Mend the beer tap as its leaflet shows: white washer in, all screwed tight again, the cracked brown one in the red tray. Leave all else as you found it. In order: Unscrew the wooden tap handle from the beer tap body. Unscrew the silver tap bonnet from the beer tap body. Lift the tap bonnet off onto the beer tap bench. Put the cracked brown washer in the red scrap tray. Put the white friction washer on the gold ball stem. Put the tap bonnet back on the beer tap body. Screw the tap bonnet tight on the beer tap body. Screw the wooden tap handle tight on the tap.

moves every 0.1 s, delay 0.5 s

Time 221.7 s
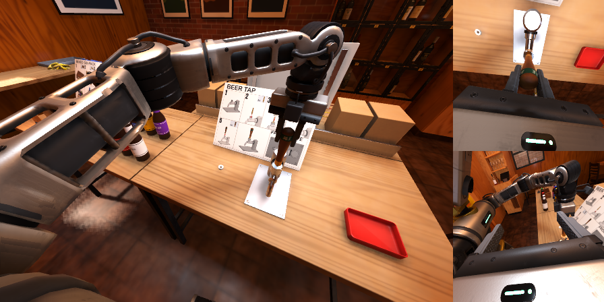C543 R572518286406514531532504595110e624569227 L542567334500600500591500458030e472521318

hold
hold
hold
R496508507496503496460 L500489499
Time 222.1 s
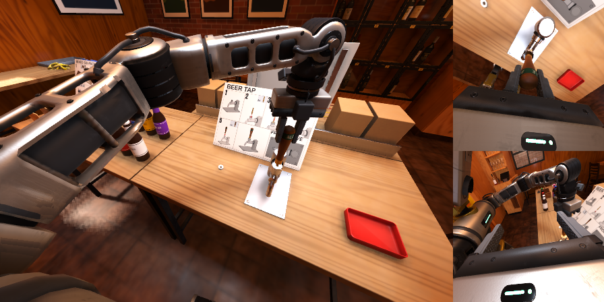C543 R572518286406514531532504595110e624569227 L542566334500600500600500495030e472520318

R491516514492506493460 L498477500501500499500
R489520518489508490460 L489470506504500496500
R488521520488509489474 L478470514507500493500
R487522521488510489500 L467472520510500490500
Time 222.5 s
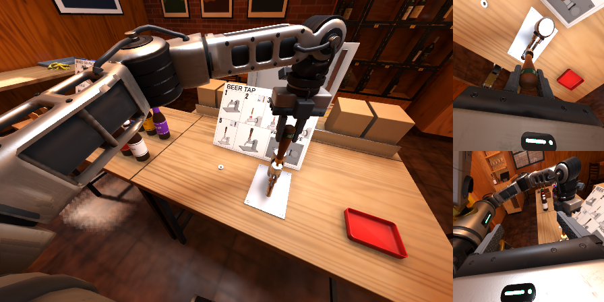C543 R572518286406514531532504595110e624569227 L542565334500600500600500495030e472520318

R488523520488510489500 L460476523512500489500
R489522520488510489500 L457478524513500488500
R489522520488510489500 L457479525514500487500
R488522520488509489500 L457479525514500487500
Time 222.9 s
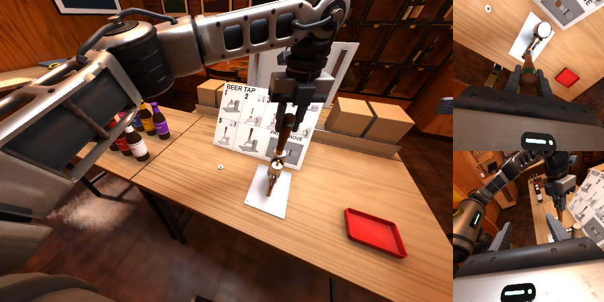C543 R568525293411529536541512590070e626564225 L539556336504600504600496495030e470516318

R488522519488509489500 L457478524513500488500
R489522519488510489500 L458478524513500488500
R490522518488510489500 L458478524514500488500
R489521518488509489500 L459478524513500488500
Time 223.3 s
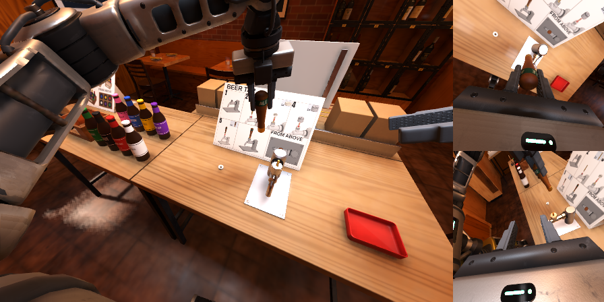C543 R563535301423550541556519581048e629554227 L522546345521595522598480493030e446513319

R489521518488509489500 L461479522512500488500
R489521518488510489500 L469483517510500491500
R490521518488510489500 L479489511507500494500
R490521517488509488500 L490494506504500497500
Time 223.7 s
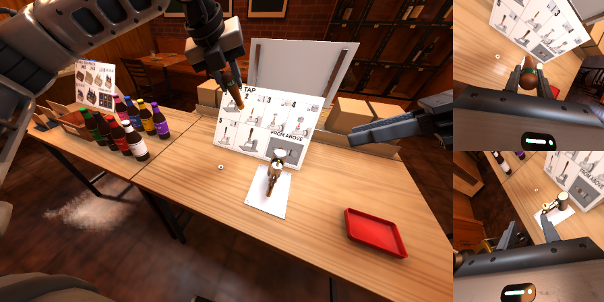C543 R558544309439568540570523568048e628551241 L504536356538583541593465487030e422516315

R490521517488509488500
R489521517488509489500 L500500500
R489520517488509489500e477489528 L500500500
R489520516489509489500e478482525
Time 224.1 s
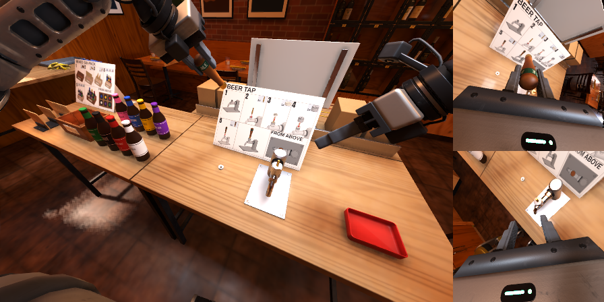C543 R553553317457584533582521554048e622549257 L489528364549569553587454480030e405522306

R489520516489509489500e478476523
R489524516488509489500e474478523
R490528516489509490500e471487522
R492533511492507493500
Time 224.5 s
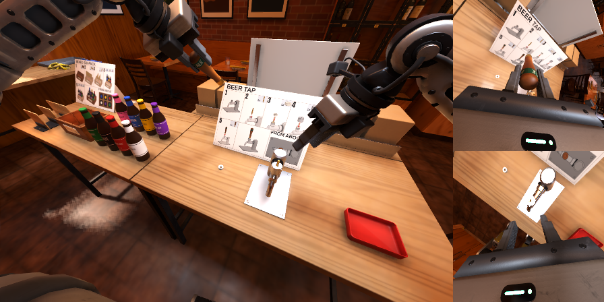C543 R548563324475595521591515539048e612546271 L487527365550567555586453479030e403523305

R496536506496504496500
R499536503498502498500
R499533501
R499529500
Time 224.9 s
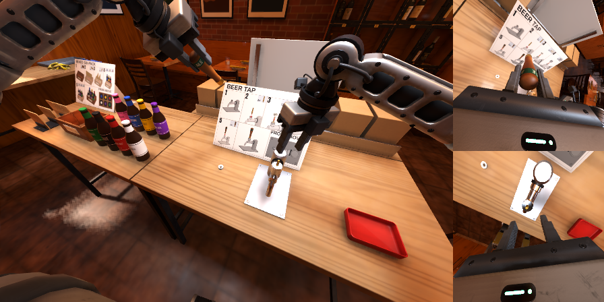C542 R542572327494600506597505523048e599537276 L486527361551567554585453478030e400522303

R500523500
R500513500
hold
R500500500
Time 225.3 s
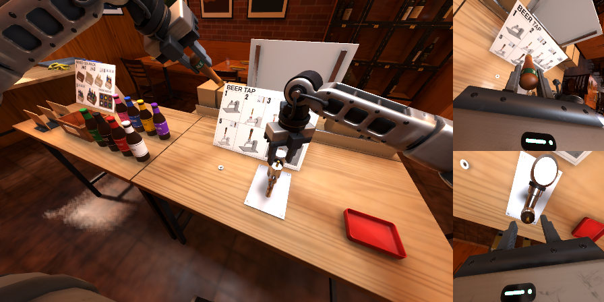C543 R542588334500600499598500518048e595542286 L487528365550567555586453479030e402523305

hold
hold
R500500500500500500460
R500500500500500500460
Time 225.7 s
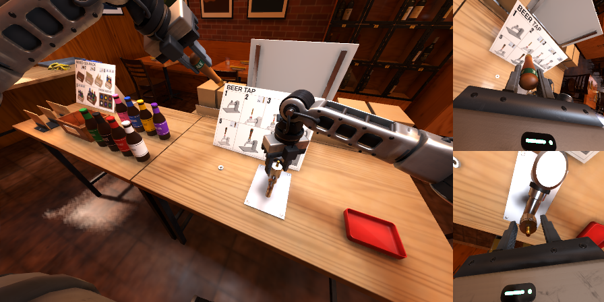C543 R542596334500600500598500518048e595546285 L487528365550567555586453479030e402523305

R500500500500500500466
hold
R500500500500488500500
R500500500500466500500
R501500500500450500500
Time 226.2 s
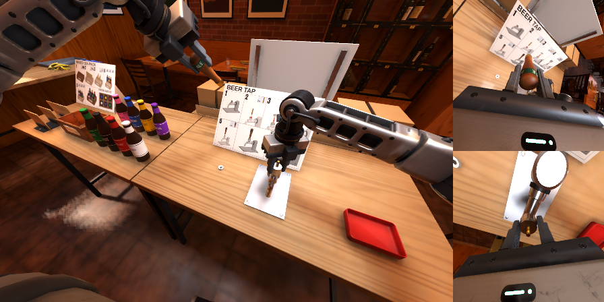C543 R542596334500600500598500518033e595546285 L487528365550567555586453479030e402523305

R501500500500446500500
R501500500500446500500
R501500500500445500500
R501500500500445500500
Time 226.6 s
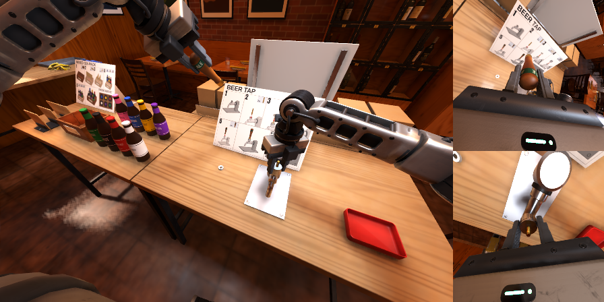C543 R542596334500600500595500531033e595546285 L487528365550567555586453479030e402523305

R500500500500445500500
R500500501500445500500
R500500501500445500500
R500500501500445500500
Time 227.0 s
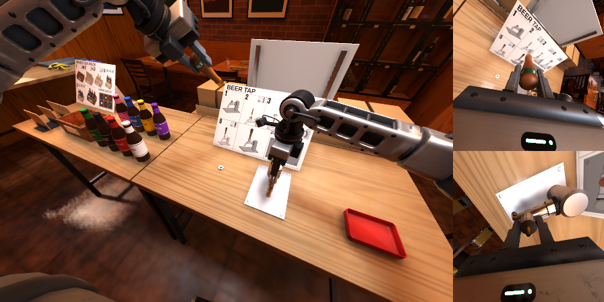C543 R542596334500600500545500589033e595545285 L487528365550567555586453479030e402523305

R500500501500445500500
R500500501500445500500
R500500501500445500500
R500500501500445500500
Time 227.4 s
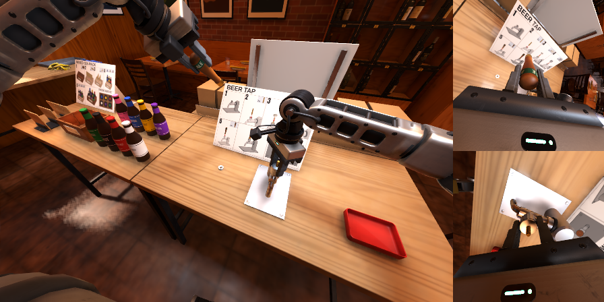C543 R542596334500600500466500594033e595543285 L487528365550567555586453479030e402523305

R500500501500445500500
R500500501500445500500
R500500501500445500500
R500500501500458500500
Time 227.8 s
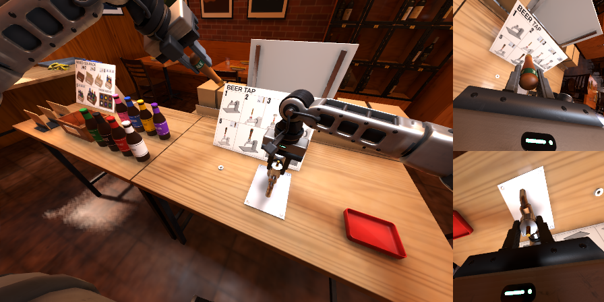C543 R542596334500600500409500540033e595542286 L487528365550567555586453479030e402523305

R500500501500479500500
hold
hold
R500500501500500500513
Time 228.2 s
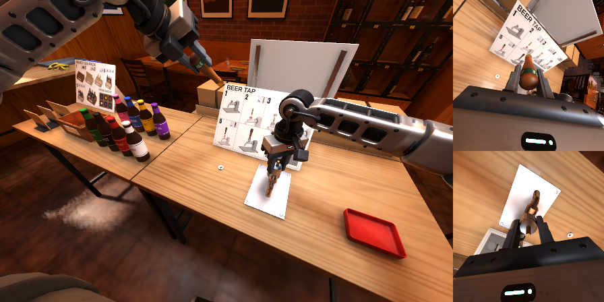C542 R538593332500600500408500462033e591538283 L484525362550567555586453479030e399520302

hold
hold
hold
R499500499500504500500
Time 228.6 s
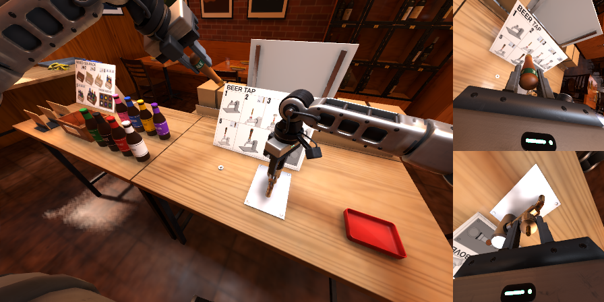C543 R542596334500600500422500437033e595540286 L487528365550567555586453479030e402523305

R500500499500524500500
R500500499500544500500
R500500500500555500500
R500500500500557500500
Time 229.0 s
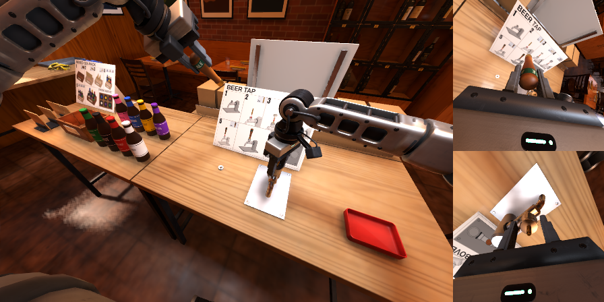C543 R542596334500600500422500437046e595540286 L487528365550567555586453479030e402523305

R500500500500557500500
R500500500500556500500
R500500500500557500500
R500500500501557500500
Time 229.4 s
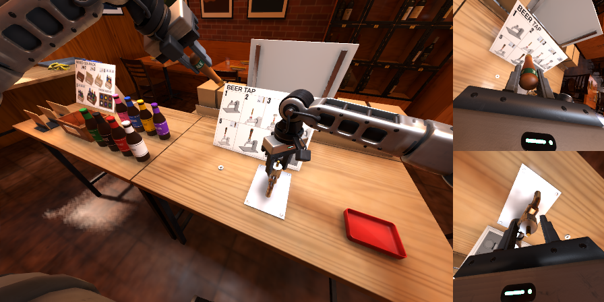C543 R542596334500600500403500475046e595541286 L487528365550567555586453479030e402523305

R500500500501557500500
R500500500500557500500
R500500500500557500500
R500500500500556500500
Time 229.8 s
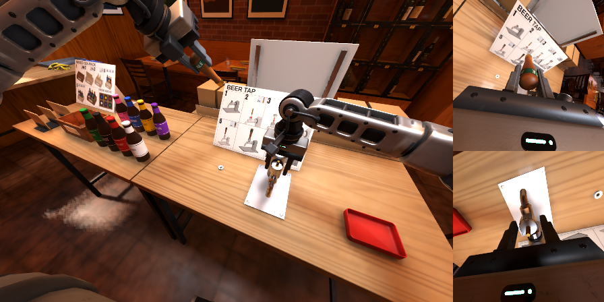C543 R542596334500600499417500555046e595542286 L487528365550567555586453479030e402523305

R500500499500556501500
R500500500501557500500
R500500500501557500500
R500500500500557500500
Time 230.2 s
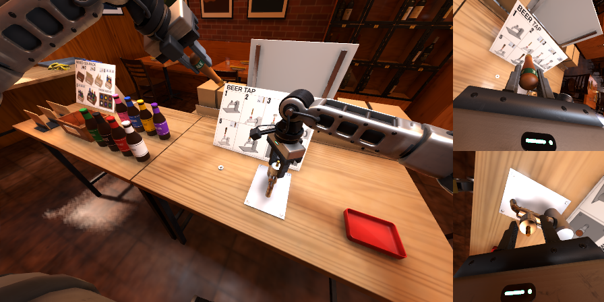C543 R542596334500600500486500599046e595543285 L487528365550567555586453479030e402523305

R500500500500557500500
R500500500500557500500
R500500500500557500500
R500500500500557500500
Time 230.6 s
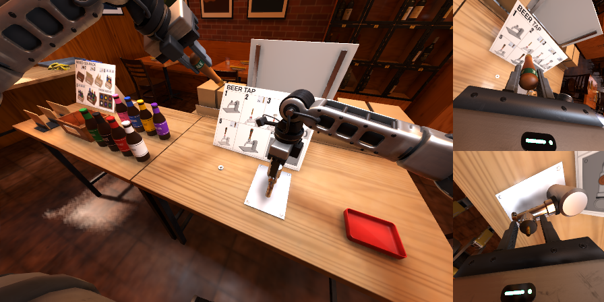C543 R542596334500600500564500577046e595544285 L487528365550567555586453479030e402523305

R500500500500556500500
R500500500500556500500
R500500500500557500500
R500500500500557500500
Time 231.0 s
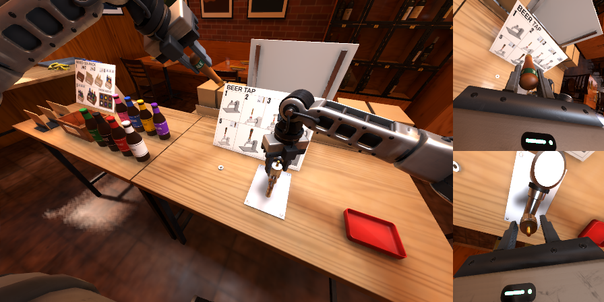C543 R542596334500600500600500504046e595546285 L487528365550567555586453479030e402523305

R500500500500557500500
R500500500500557500500
R500500500500557500500
R500500500500553500500
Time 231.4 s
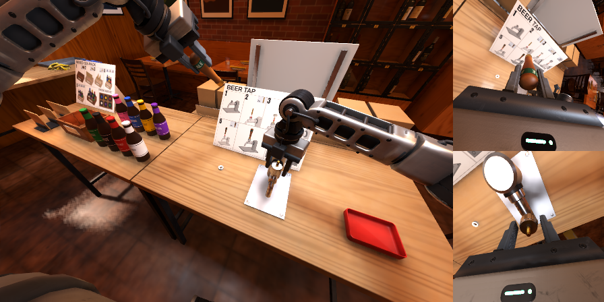C543 R542596334500600500570500429046e594548285 L487528365550567555586453479030e402523305

R500500500500533500500
R500500500500512500500
hold
R500500500500500500500
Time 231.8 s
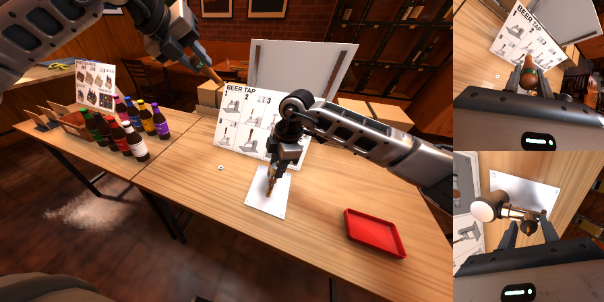C543 R542596334500600500494500400046e593550285 L487528365550567555586453479030e402523305

hold
R500500500500500500460
R500500500500500500460
R500500500500500500462
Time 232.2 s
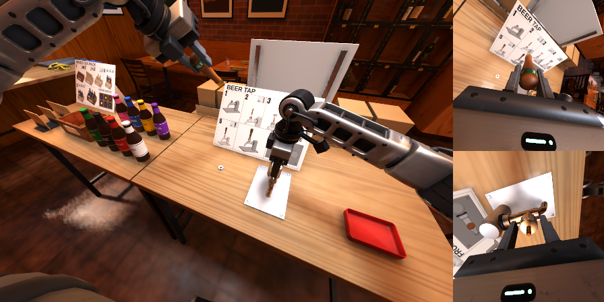C543 R542596334500600500455500411046e593552285 L487528365550567555586453479030e402523305

hold
R500500500501496500500
R500500500501477500500
R500500500500456500500
R500500500500445500500
R500500500500444500500
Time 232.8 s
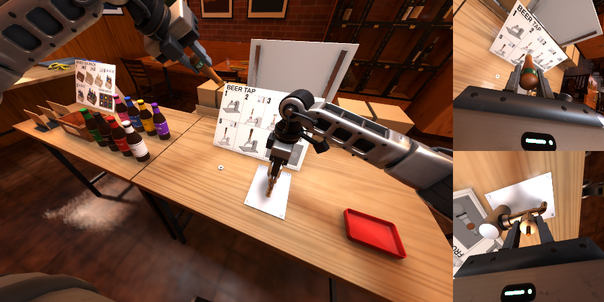C543 R542596334500600499455499411033e593552285 L487528365550567555586453479030e402523305

R500500500500444500500
R500500500500443500500
R500500500500443500500
R500500500500443500500
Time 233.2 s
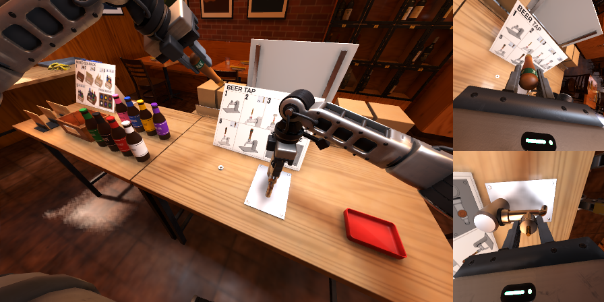C543 R542596334500600500486500401033e593551285 L487528365550567555586453479030e402523305

R500500500500443500500
R500500500500443500500
R500500500500444500500
R500500500500444500500
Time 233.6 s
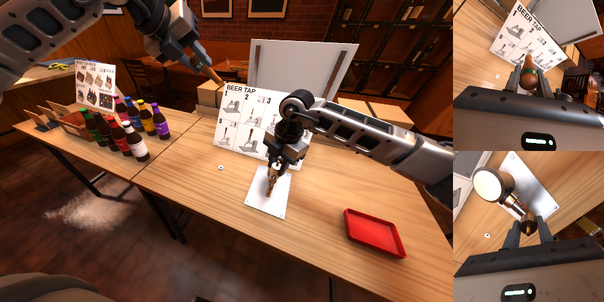C543 R542596334500600500564500423033e594548285 L487528365550567555586453479030e402523305

R500500500500443500500
R500500500500443500500
R500500500500443500500
R500500500500443500500
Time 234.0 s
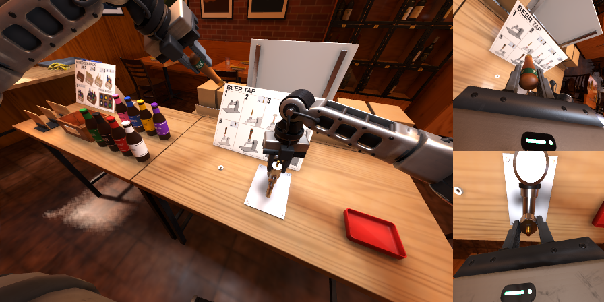C543 R542596334500600500600500496033e595546285 L487528365550567555586453479030e402523305

R500500500500444500500
R500500500500444500500
R500500500500443500500
R500500500500443500500
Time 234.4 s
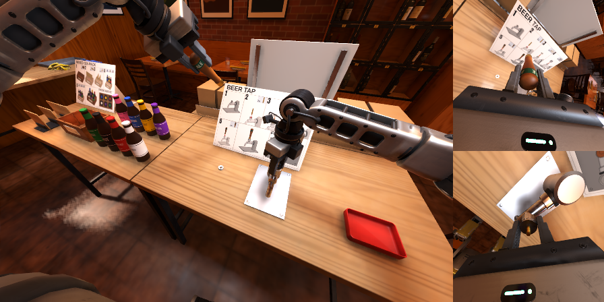C543 R542596334500600500570500571033e595544285 L487528365550567555586453479030e402523305

R500500500500443500500
R500500500500443500500
R500500500500444500500
R500500500500444500500
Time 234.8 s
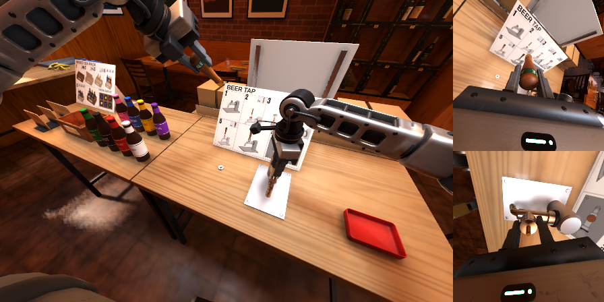C543 R542596334500600500495500600033e595543285 L487528365550567555586453479030e402523305

R500500500500443500500
R500500500500443500500
R500500500500443499500
R500500500500447499500
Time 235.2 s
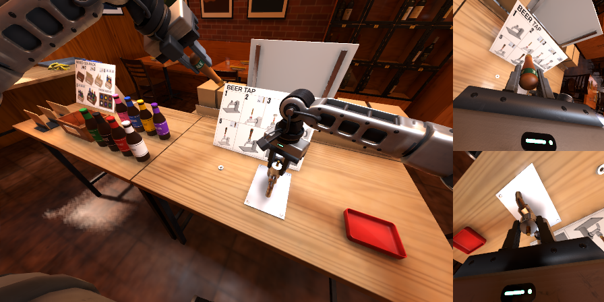C543 R542596334500600500422500563033e595542285 L487528365550567555586453479030e402523305

R500500500500467500500
R500500500500488500500
hold
hold
